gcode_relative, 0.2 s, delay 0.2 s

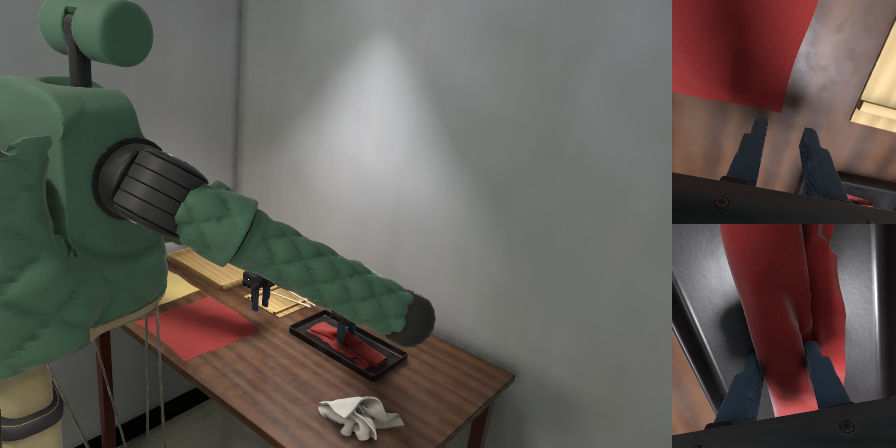R 756 -155 25, 0 -1 -100, -100 -1 0, 37. L 613 78 81, 0 -1 -100, 100 2 0, 31. Base. Camera -443 -1088 957, 71 60 -35, 67 -74 9

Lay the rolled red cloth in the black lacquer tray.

T1 G91 G1 X-0.8 Y-0.1 Z0.0 A0.0 B0.0 C0.0 S35.1
